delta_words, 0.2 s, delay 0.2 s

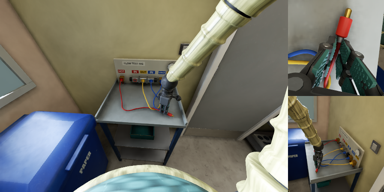R 135 503 435, 0 100 -1, -47 -1 -88, 12. Base. Head -4 40. Camera 533, 0 65 76, 100 0 0

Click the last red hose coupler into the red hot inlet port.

R left 5 up 69 away 5 ccw 8 tipright 1 close 12 B500500500 E501500
